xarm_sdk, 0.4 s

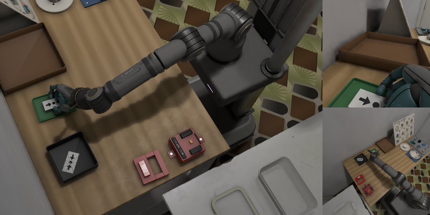R 720 -36 14, 63 -7 -77, -10 -100 0, 18, tips 14 17 91, 14 59 92, 5 37 58. Base. Camera 794 589 1232, -29 -34 -90, -87 48 10
arm.set_servo_cartesian([720.4, -36.2, 13.6, 179.7, -39.5, -5.4])
arm.set_gripper_position(192)
arm.move_thumb(13.6, 16.9, 91.2)
arm.move_index(14.2, 58.6, 91.7)
arm.move_middle(5.3, 37.0, 58.4)
base.move(0.0, 0.0, 0.0)

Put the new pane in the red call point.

arm.set_servo_cartesian([720.1, -36.2, 19.2, 179.7, -39.5, -5.4])
arm.set_gripper_position(35)
arm.move_thumb(13.6, 21.8, 89.8)
arm.move_index(15.0, 51.7, 89.5)
arm.move_middle(5.3, 37.0, 55.3)
base.move(0.0, -0.1, 0.0)
